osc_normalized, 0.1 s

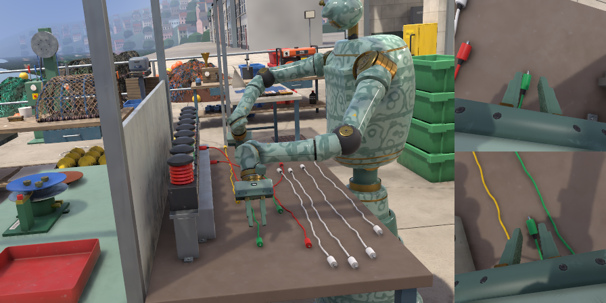R 481 -259 70, -11 -56 -82, -98 19 0, 27. L 506 525 69, 0 57 -82, 100 0 0, 27. Base. Camera 616 1701 593, -3 -97 -25, -100 5 -7

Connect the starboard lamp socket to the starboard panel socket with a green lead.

[0.000, -0.008, -0.036, 0.000, 0.000, 0.028, 0.50, -0.003, 0.001, -0.036, -0.005, -0.004, -0.007, 0.51, 0.000, 0.000, 0.000]
